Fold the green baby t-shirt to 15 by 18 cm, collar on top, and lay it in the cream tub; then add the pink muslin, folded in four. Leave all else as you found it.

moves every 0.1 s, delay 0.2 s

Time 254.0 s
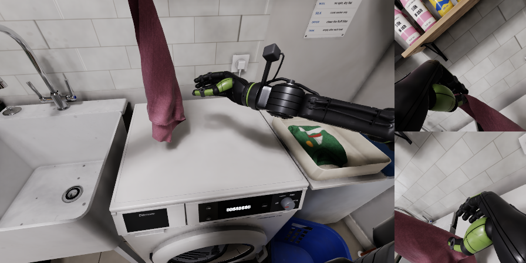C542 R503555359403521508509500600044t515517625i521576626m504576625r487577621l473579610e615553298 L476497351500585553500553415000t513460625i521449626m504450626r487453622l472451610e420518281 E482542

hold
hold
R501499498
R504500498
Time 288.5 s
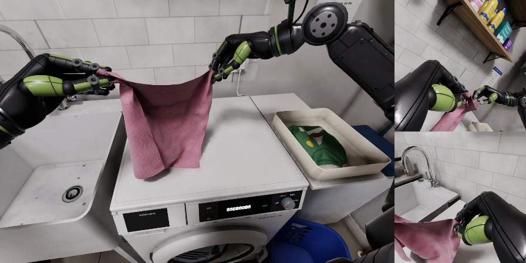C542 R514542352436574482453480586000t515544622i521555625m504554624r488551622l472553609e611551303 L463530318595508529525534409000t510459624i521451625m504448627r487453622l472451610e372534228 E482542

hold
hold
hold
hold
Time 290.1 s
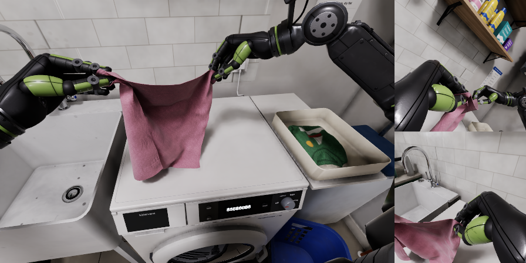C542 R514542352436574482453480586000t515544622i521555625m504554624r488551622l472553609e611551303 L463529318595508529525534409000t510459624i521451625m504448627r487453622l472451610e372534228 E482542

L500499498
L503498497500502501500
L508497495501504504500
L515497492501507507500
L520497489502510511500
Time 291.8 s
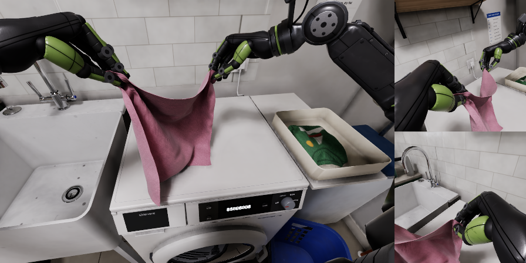C542 R514542352436574482453480586000t515544622i521555625m504554624r488551622l472553609e611551303 L468529318555578530481547414000t510459624i521451625m504448627r487453622l472451610e378526240 E482542

L489487504500491508500e506493508
L491490502500493506500e505494506
L495494500
L498498499500499501500
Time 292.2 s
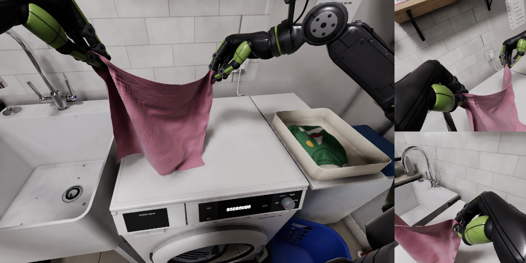C542 R514542352436574482453480586000t515544622i521555625m504554624r488551622l472553609e611551303 L461523322536585538488545411000t510459624i521451625m504449627r487453622l472451610e381522244 E482542

L499499499
hold
hold
hold
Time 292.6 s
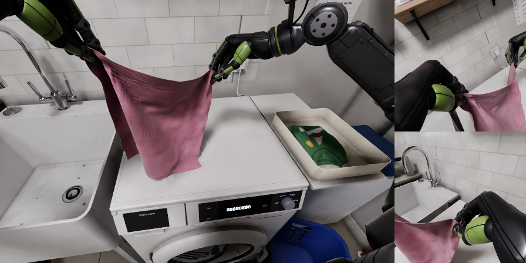C542 R514542352436574482453480586000t515544622i521555625m504554624r488551622l472553609e611551303 L460522323532586539489544411000t510459624i521451625m504449627r487453622l472451610e381521245 E482542

hold
hold
hold
hold
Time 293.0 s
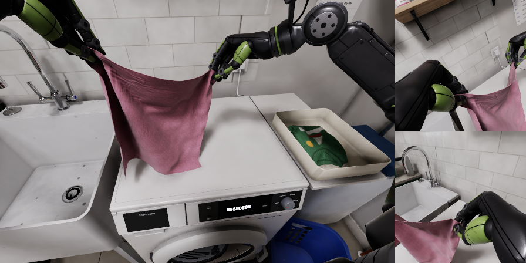C542 R514542352436574482453480586000t515544622i521555625m504554624r488551622l472553609e611551303 L460522323532586539489544411000t510459624i521451625m504449627r487453622l472451610e381521245 E482542

hold
hold
hold
hold
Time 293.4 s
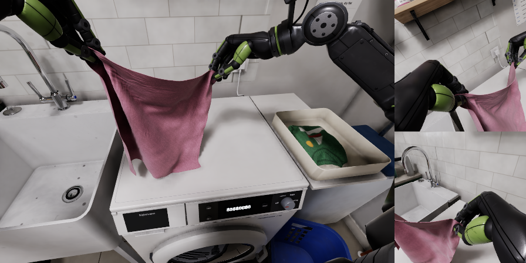C542 R514542352436574482453480586000t515544622i521555625m504554624r488551622l472553609e611551303 L460522323532586539489544411000t510459624i521451625m504449627r487453622l472451610e381521245 E482542

hold
hold
hold
hold
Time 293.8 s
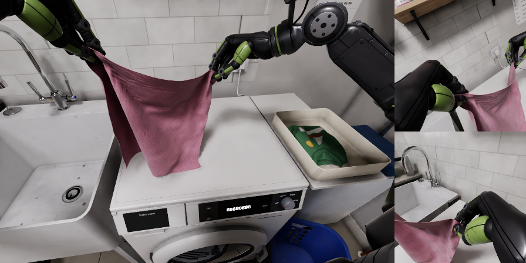C542 R514542352436574482453480586000t515544622i521555625m504554624r488551622l472553609e611551303 L460522323532586539489544411000t510459624i521451625m504449627r487453622l472451610e381521245 E482542

hold
hold
hold
hold
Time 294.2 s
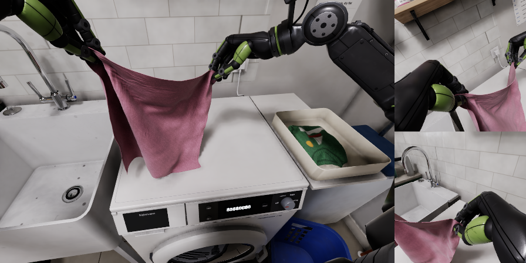C542 R514542352436574482453480586000t515544622i521555625m504554624r488551622l472553609e611551303 L460522323532586539489544411000t510459624i521451625m504449627r487453622l472451610e381521245 E482542

hold
hold
hold
hold
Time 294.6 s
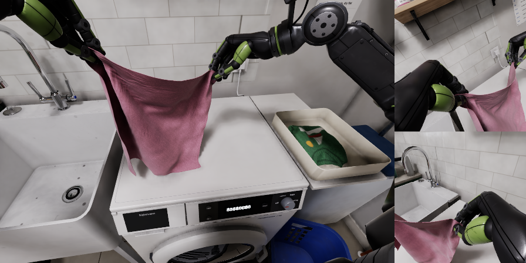C542 R514542352436574482453480586000t515544622i521555625m504554624r488551622l472553609e611551303 L460522323532586539489544411000t510459624i521451625m504449627r487453622l472451610e381521245 E482542

hold
hold
hold
hold
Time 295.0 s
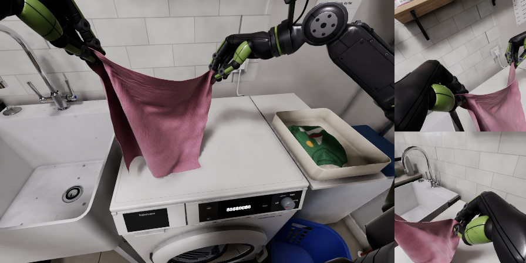C542 R514542352436574482453480586000t515544622i521555625m504554624r488551622l472553609e611551303 L460522323532586539489544411000t510459624i521451625m504449627r487453622l472451610e381521245 E482542

hold
hold
hold
hold
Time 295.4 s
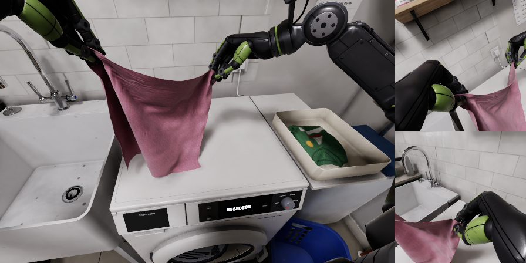C542 R514542352436574482453480586000t515544622i521555625m504554624r488551622l472553609e611551303 L460522323532586539489544411000t510459624i521451625m504449627r487453622l472451610e381521245 E482542

hold
hold
hold
hold
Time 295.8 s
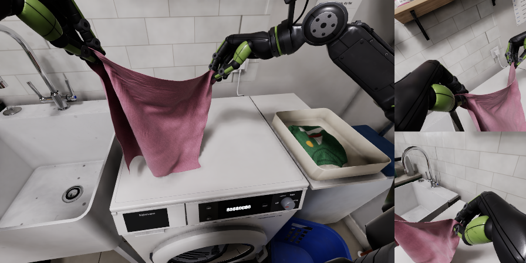C542 R514542352436574482453480586000t515544622i521555625m504554624r488551622l472553609e611551303 L460522323532586539489544411000t510459624i521451625m504449627r487453622l472451610e381521245 E482542

hold
hold
hold
R506492496502501499500 L504498498
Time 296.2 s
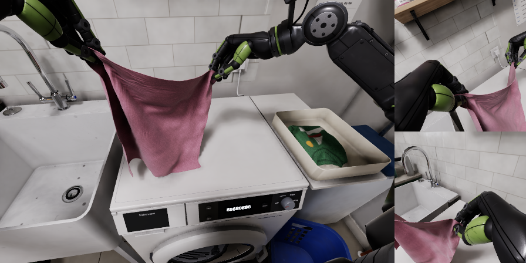C542 R514542352436574482453480586000t515544622i521555625m504554624r488551622l472553609e611551303 L460522323532586539489544411000t510459624i521451625m504449627r487453622l472451610e381521245 E482542

R513485493504502497500 L508497498
R519480490505503496500 L512495497
R522478487506504495500 L513495497
R523477486506504494500 L514496496
